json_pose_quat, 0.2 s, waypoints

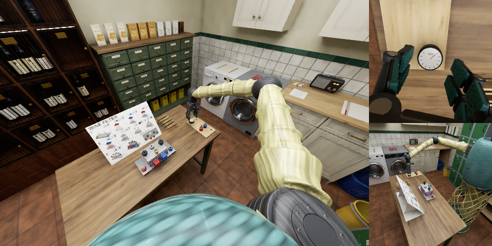R 856 -404 91, 0 0 -100, -9 100 0, 62. Base. Camera 126 -32 811, 66 -27 -70, -38 -92 0
{"arm": {"position": [0.856, -0.404, 0.091], "rotation": [0.001, -0.043, 0.999, 0.002], "gripper": 0.062}, "base": [0.000, 0.000, 0.000]}

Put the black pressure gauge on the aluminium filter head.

{"arm": {"position": [0.856, -0.405, 0.080]}}
